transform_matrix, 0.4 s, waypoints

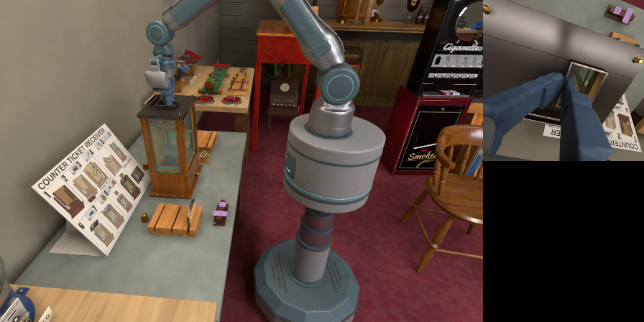R 621 -94 355, 1 1 -100, 14 99 1, 2. Base. Camera 414 949 743, -6 -85 -52, -100 5 2
matrix: -0.991 0.136 0.005 0.621 0.136 0.991 0.009 -0.094 -0.004 0.009 -1.000 0.355; gripper: 0.002
base: 0.000 0.000 0.000

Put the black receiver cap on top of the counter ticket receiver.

matrix: -0.991 0.135 0.000 0.620 0.135 0.991 -0.007 -0.094 -0.001 -0.007 -1.000 0.352; gripper: 0.034
base: -0.001 -0.001 0.000
